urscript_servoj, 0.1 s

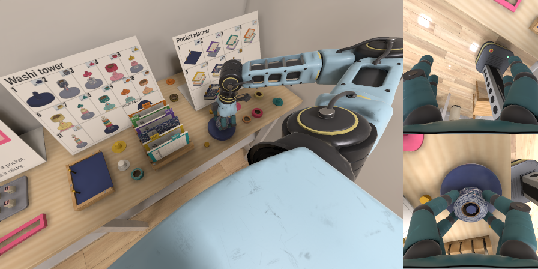R joints 63 92 -83 130 -102 75 62, 331 -346 50, 0 -1 -100, -93 37 0, 33, tips 19 -24 130, 19 25 131, -19 25 130, -19 -25 131. L joints 110 111 -83 130 -79 115 -50, 267 432 248, -1 0 -100, 34 -94 -1, 112, tips 19 66 131, 19 -66 131, -19 -66 131, -19 66 131. Torso joints 673. Base. Head -40 59. Camera 104 -44 557, 40 -33 -85, -64 -77 0
servoj([1.1059, 1.6074, -1.4416, 2.2745, -1.7846, 1.3093, 1.0810]) # right
rq_move(180) # right
set_thumb([0.019, -0.024, 0.130]) # right
set_index([0.019, 0.025, 0.131]) # right
set_middle([-0.019, 0.025, 0.130]) # right
set_ring([-0.019, -0.025, 0.131]) # right
servoj([1.9221, 1.9428, -1.4497, 2.2661, -1.3744, 2.0010, -0.8651]) # left
rq_move(0) # left
set_thumb([0.019, 0.066, 0.131]) # left
set_index([0.019, -0.066, 0.131]) # left
set_middle([-0.019, -0.066, 0.131]) # left
set_ring([-0.019, 0.066, 0.131]) # left
set_torso([0.673])
set_base([0.000, 0.000, 0.0000])
set_head([-0.6985, 1.0244])

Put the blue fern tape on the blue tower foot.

servoj([1.0910, 1.5959, -1.4529, 2.2652, -1.8043, 1.2907, 1.0878]) # right
rq_move(214) # right
set_thumb([0.018, -0.016, 0.128]) # right
set_index([0.019, 0.011, 0.127]) # right
set_middle([-0.019, 0.011, 0.126]) # right
set_ring([-0.019, -0.011, 0.127]) # right
set_base([0.000, 0.000, -0.0002])
